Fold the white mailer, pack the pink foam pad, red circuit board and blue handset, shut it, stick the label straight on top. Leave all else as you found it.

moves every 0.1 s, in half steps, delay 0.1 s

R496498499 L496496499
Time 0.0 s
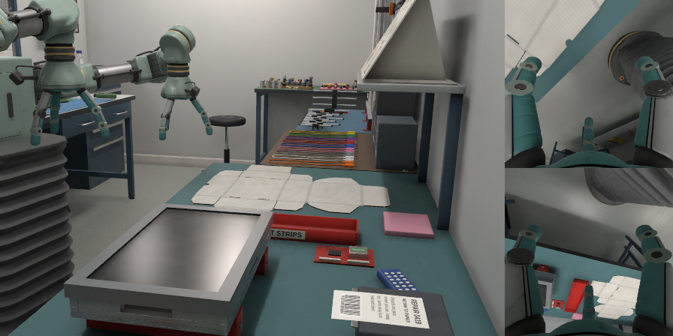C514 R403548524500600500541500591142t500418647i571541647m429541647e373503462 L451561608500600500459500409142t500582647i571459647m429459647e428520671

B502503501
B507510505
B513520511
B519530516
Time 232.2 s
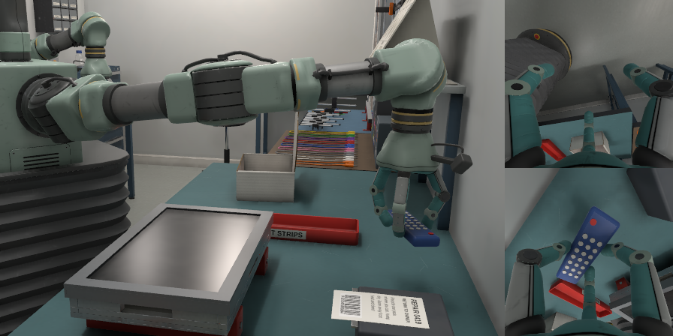C514 R561566446500600500401500488045t500462647i524515645m477515645e491517445 L383551655500600500492500600112t500564647i555468646m445469647e317517662

hold
hold
hold
hold
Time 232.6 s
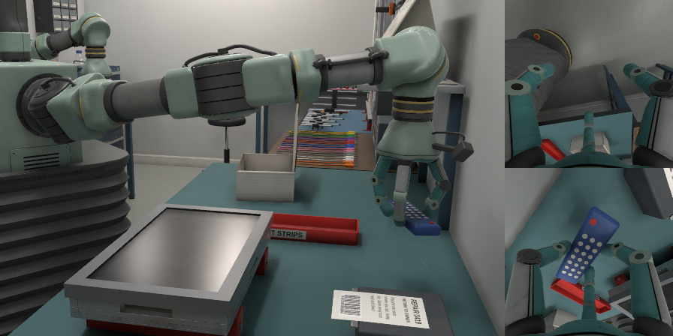C514 R561564446500600500401500488046t500462647i524514645m477514645e491515446 L383551655500600500492500600112t500564647i555468646m445469647e317517662

hold
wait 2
B501502497
B504506489
B508513478
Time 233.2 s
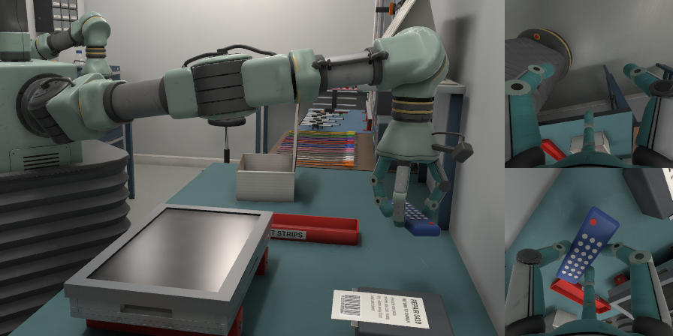C514 R560564445500600500401500489046t500462647i524514645m477514645e491515446 L384551655500600500493500600112t500564647i555468646m445469647e318517663

R497494503 B512520466
B517526455
B521532445
B524536438
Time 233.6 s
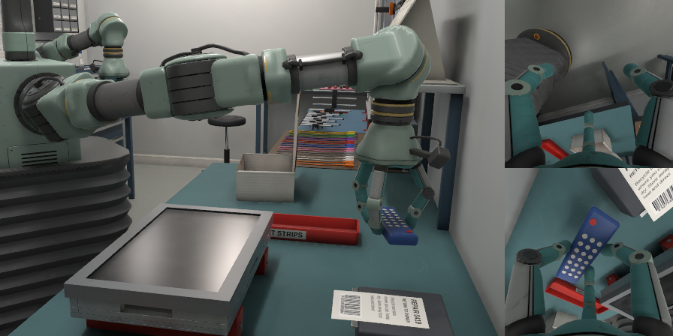C514 R549564435500600500400500500046t500462647i524514645m477514645e482515444 L397551664500600500504500600112t500564647i555468646m445469647e330517676

B526539431
B528541426
B529543423
B530544423
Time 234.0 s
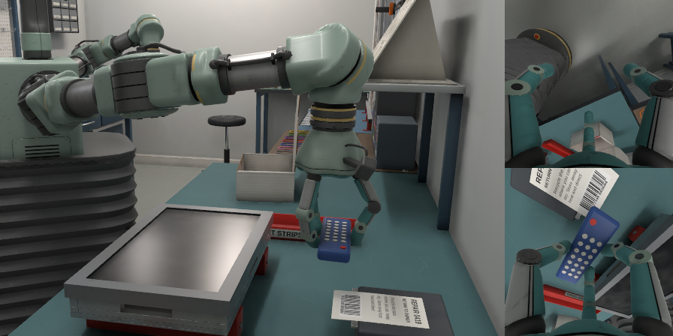C514 R524564421500600500402500522046t500462647i524514645m477514645e462515444 L424551677500600500525500597112t500564647i555468646m445469647e360517702

Rt500519494i500489498m502488497 B529543424
B528541427
B526539432
B523535438
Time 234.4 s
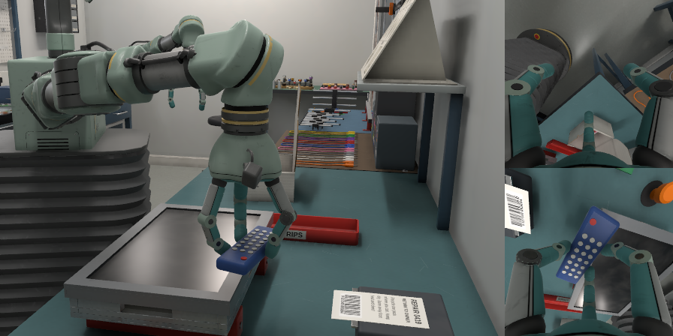C514 R495564412500600500410500543046t500462647i524514645m477514645e439515448 L456551684500600500547500589112t500564647i555468646m445469647e400517722

B520530446
B516525456
B512519467
B508513478
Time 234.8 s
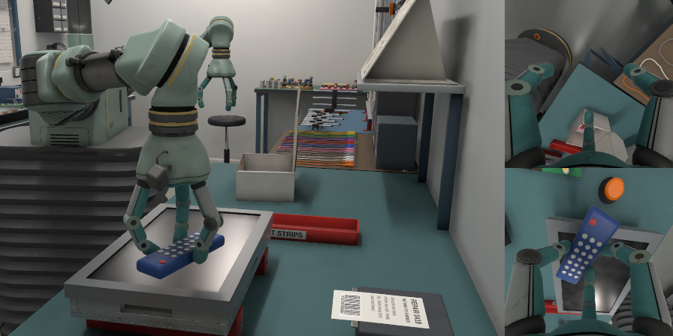C514 R475564409500600500417500556046t500462647i524514645m477514645e423515454 L478551684500600500559500580112t500564647i555468646m445469647e430517732

B504506490
hold
hold
hold
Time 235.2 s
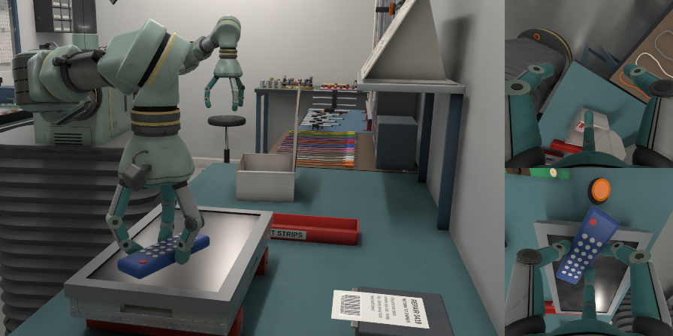C514 R471564409500600500419500559046t500462647i524514645m477514645e420515456 L481551683500600500562500579112t500564647i555468646m445469647e438517733

hold
hold
hold
hold
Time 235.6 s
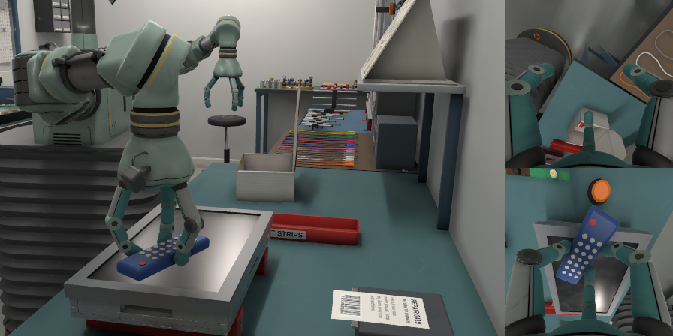C514 R472564409500600500419500559046t500462647i524514645m477514645e420515456 L481551683500600500562500579112t500564647i555468646m445469647e438517733

hold
hold
hold
hold
R506496539500496500500
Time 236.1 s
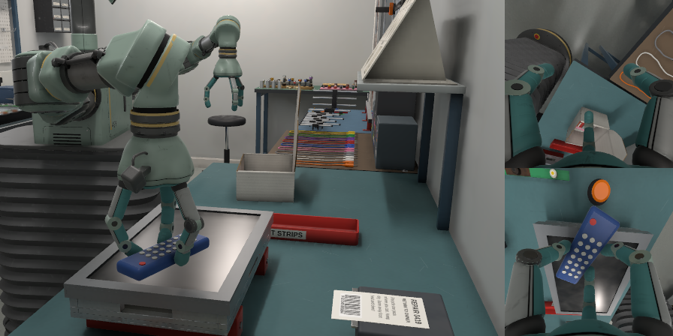C514 R471564409500600500419500559046t500462647i524514645m477514645e420515456 L481551683500600500562500579112t500564647i555468646m445469647e438517733

R514496577500494500500
R519494603500492500500
R523494619500490500500
R526494632500488500500
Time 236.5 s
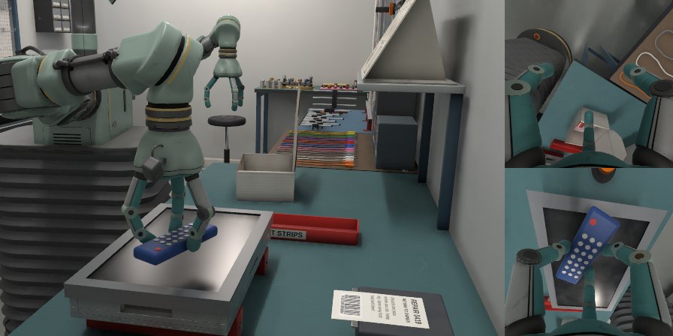C514 R474564422499600500417500555046t500462647i524514645m477514645e413517454 L481551683500600500562500579112t500564647i555468646m445469647e438517733

R528496639500488500500
R527496640501488498500
R527498640502488499500
R527498640502488501500
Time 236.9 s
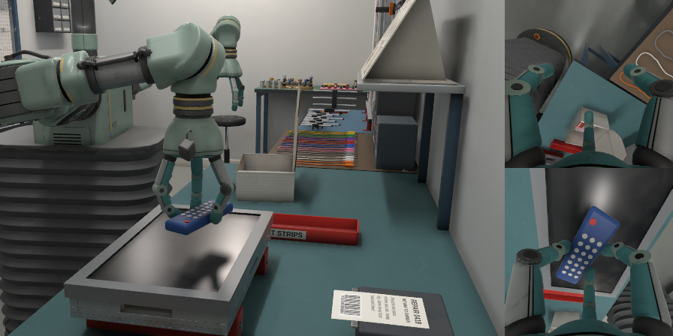C514 R480564448500600499413501549046t500462647i524514645m477514645e410519453 L481551683500600500562500579112t500564647i555468646m445469647e438517733

R527498640502488501500
R529496641502486501500
R528496639502486501500
R528496639502488501500
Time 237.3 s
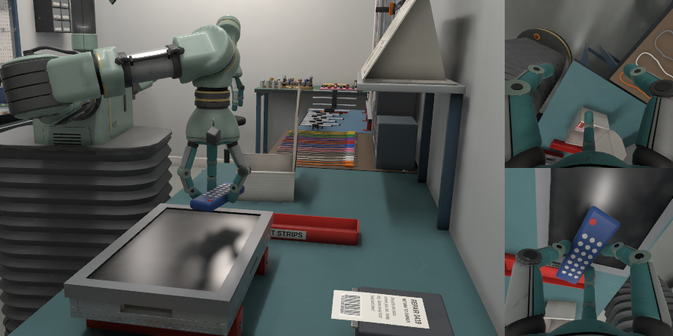C514 R485564475500600499409500541046t500462647i524514645m477514645e417517455 L481551683500600500562500579112t500564647i555468646m445469647e438517733

R528498639502488499500
R528498639502488499500
R528498639502488499500
R528496637500488500500
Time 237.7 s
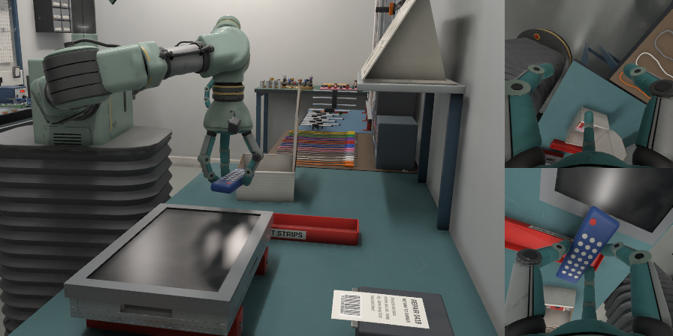C514 R490564501500600499406500534046t500462647i524514645m477514645e431514460 L481551683500600500562500579112t500564647i555468646m445469647e438517733

R528496637500488500500
R528498637500488500500
R526498638502488499500
R526498636502488499500
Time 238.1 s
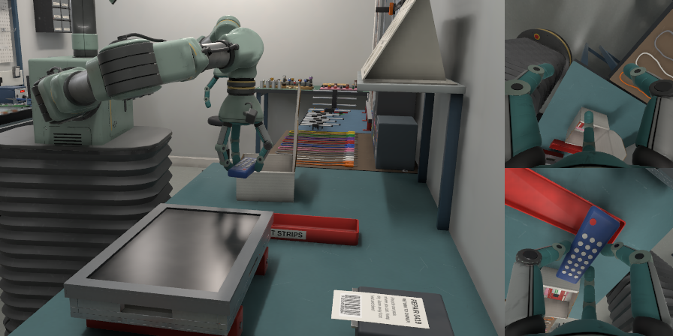C514 R496564528500600499403500526046t500462647i524514645m477514645e449511472 L481551683500600500562500579112t500564647i555468646m445469647e438517733

R526496636502488499500
R526496636502488501500
R528496637500488500500
R529498635500488500500
